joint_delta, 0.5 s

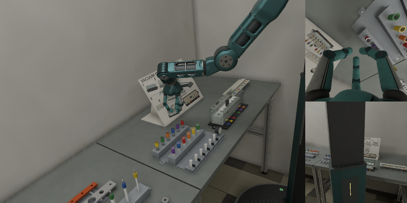R joints 11 33 58 -39 -98 -81, 521 -157 129, 0 0 -100, 40 91 0, 21, tips 0 -19 152, 16 9 152, -16 9 152. Torso joints 828. Base. Camera 546 914 674, 7 -91 -41, -99 -1 -15

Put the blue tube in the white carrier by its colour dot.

R501497505500499498501t500500500i500500500m500500500 B531500515
